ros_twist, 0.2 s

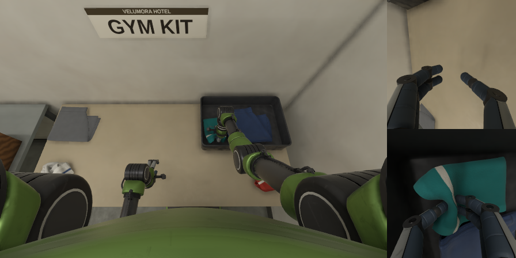R 527 -152 49, 19 8 -98, 98 0 19, 10, tips 0 -13 143, 12 14 145, -12 14 145. L 290 201 160, 57 -7 -82, -82 0 -57, 34, tips 0 26 145, 12 -25 147, -12 -24 147. Base. Head 0 64. Camera 94 0 1028, 44 0 -90, 0 -100 0

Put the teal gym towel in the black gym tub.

right_twist: {linear: {x: 0.013, y: -0.005, z: -0.030}, angular: {x: -0.04, y: 0.12, z: -0.02}}
right_gripper: {position: 0.000}
right_thumb: {thumb_x: 0.000, thumb_y: 0.000, thumb_z: 0.000}
right_index: {index_x: 0.000, index_y: 0.000, index_z: 0.000}
right_middle: {middle_x: 0.000, middle_y: 0.000, middle_z: 0.000}
left_twist: {linear: {x: -0.002, y: 0.000, z: 0.001}, angular: {x: 0.00, y: 0.00, z: 0.00}}
left_gripper: {position: 0.033}
left_thumb: {thumb_x: 0.000, thumb_y: 0.000, thumb_z: 0.000}
left_index: {index_x: 0.000, index_y: 0.000, index_z: 0.000}
left_middle: {middle_x: 0.000, middle_y: 0.000, middle_z: 0.000}
cmd_vel: {linear: {x: 0.000, y: 0.000}, angular: {z: 0.00}}
head: {pan: 0.00, tilt: 0.00}
